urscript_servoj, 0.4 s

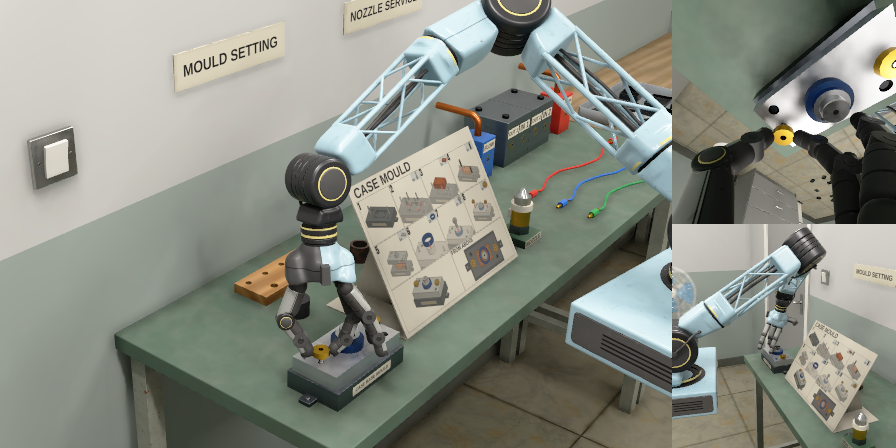R joints -4 55 63 104 -44 54 -155, 456 512 99, -19 12 -97, -53 -85 0, 23, tips 0 -25 175, 30 94 176, 0 21 178, -30 95 176. Torso joints 528. Base. Camera -577 1439 1023, 66 -61 -45, -67 -74 2
servoj([-0.0662, 0.9611, 1.1024, 1.8181, -0.7625, 0.9349, -2.7077])
rq_move(216)
set_thumb([0.000, -0.025, 0.175])
set_index([0.030, 0.094, 0.176])
set_middle([0.000, 0.021, 0.178])
set_ring([-0.030, 0.095, 0.176])
set_torso([0.528])
set_base([0.000, 0.000, 0.0000])

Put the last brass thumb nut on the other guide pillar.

servoj([-0.0702, 0.9668, 1.0948, 1.8196, -0.7693, 0.9272, -2.7050])
rq_move(241)
set_thumb([0.000, -0.016, 0.173])
set_index([0.030, 0.095, 0.176])
set_middle([0.000, 0.008, 0.173])
set_base([0.000, 0.000, 0.0001])
